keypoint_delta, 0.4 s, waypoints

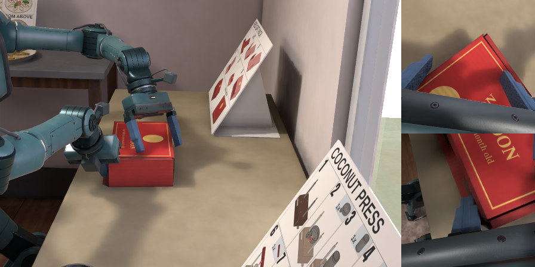R -200 548 1192, 15 78 61, 99 -10 -11, 0. L -79 497 1238, 32 82 -47, -70 -13 -70, 109. Base. Camera 574, 1 35 94, 100 -3 0

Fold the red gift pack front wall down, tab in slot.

R499502499500499500500499500 L501503498490502499496507506 B500500500
